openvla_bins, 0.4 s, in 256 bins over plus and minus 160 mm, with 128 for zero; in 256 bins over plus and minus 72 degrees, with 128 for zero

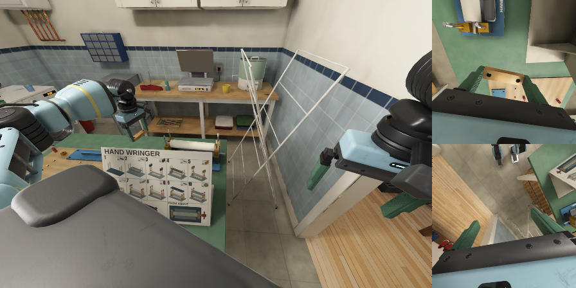R 247 96 270, 0 77 64, -89 -29 35, 110. L -365 -49 683, -1 78 63, -34 59 -73, 81. Base. Head 27 40. Camera 1441, 0 -77 -64

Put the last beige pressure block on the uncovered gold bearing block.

128 128 128 128 128 128 255 184 105 163 129 115 118 163 128 128 128 128 128
